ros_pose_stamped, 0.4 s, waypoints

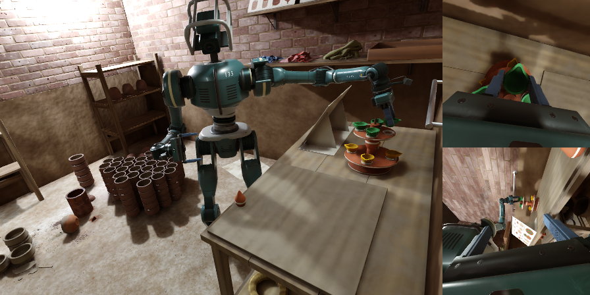R 234 -128 184, 19 98 11, 35 3 -93, 110. L 306 705 235, 25 27 -93, 78 -62 3, 48. Base. Camera 1267 54 655, -90 -6 -43, 0 99 -13
right_pose: {position: {x: 0.2345, y: -0.1276, z: 0.1839}, orientation: {x: -0.666, y: -0.051, z: -0.199, w: 0.717}}
right_gripper: {position: 0.1100}
left_pose: {position: {x: 0.3057, y: 0.7050, z: 0.2347}, orientation: {x: -0.882, y: -0.431, z: -0.178, w: 0.069}}
left_gripper: {position: 0.0481}
base: {forward: 0.0000, left: 0.0000, turn_left: 0.000}

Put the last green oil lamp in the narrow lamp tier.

left_pose: {position: {x: 0.3057, y: 0.7049, z: 0.2084}, orientation: {x: -0.882, y: -0.431, z: -0.179, w: 0.068}}
left_gripper: {position: 0.0416}
base: {forward: 0.0002, left: -0.0001, turn_left: 0.000}
